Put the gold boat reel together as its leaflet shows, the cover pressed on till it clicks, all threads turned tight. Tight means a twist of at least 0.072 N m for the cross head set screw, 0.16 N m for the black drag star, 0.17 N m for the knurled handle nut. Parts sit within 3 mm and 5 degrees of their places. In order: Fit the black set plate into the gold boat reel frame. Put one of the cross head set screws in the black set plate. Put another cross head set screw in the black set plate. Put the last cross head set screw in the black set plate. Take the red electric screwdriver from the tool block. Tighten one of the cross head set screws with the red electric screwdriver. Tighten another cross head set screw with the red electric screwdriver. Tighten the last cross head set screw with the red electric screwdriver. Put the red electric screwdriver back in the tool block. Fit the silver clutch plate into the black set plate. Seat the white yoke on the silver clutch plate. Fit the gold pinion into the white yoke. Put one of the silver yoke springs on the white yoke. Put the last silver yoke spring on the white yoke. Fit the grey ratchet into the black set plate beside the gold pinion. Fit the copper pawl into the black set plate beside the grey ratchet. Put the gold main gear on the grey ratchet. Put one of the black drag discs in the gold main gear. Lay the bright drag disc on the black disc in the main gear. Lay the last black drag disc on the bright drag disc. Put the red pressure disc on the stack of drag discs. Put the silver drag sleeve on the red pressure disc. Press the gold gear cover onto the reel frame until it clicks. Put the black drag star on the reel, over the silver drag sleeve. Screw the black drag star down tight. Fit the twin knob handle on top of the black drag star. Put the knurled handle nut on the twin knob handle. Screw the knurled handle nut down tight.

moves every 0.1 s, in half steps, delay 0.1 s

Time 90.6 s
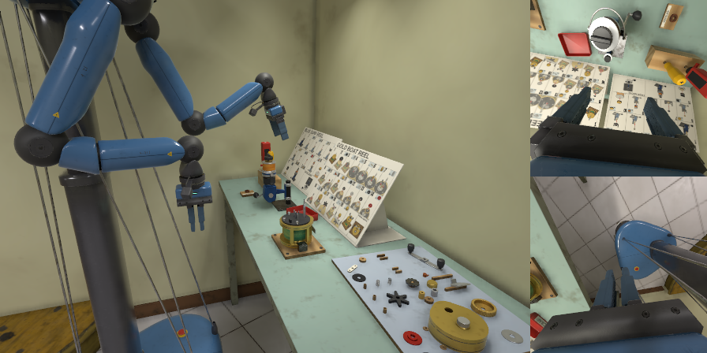C517 R448601455500600500403500476014e380529416 L514558580528596508472500596094e428537555

hold
hold
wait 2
L499500502500500500472
L494502517499500502500
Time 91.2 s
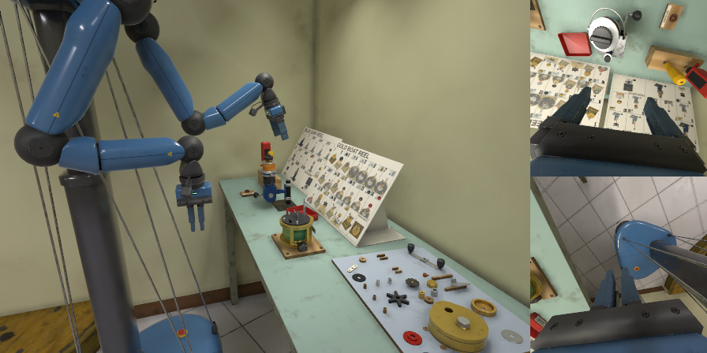C517 R448601455500600500403500476014e380529416 L514558580528596508472500596094e428537555

L488506536497500505500
L483510554498500508500
L479512568498500510500
L474516578497500512500
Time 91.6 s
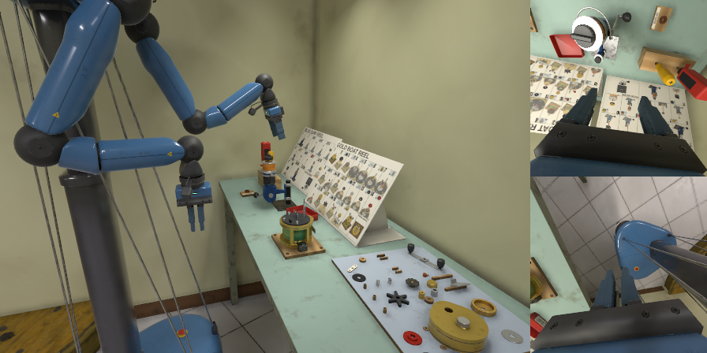C517 R448601455500600500403500476014e380529416 L511559589524597507472500596066e429536558

L473516587496500514500
L472516588498500514500
L472516588498500514500
L470516588498500514500
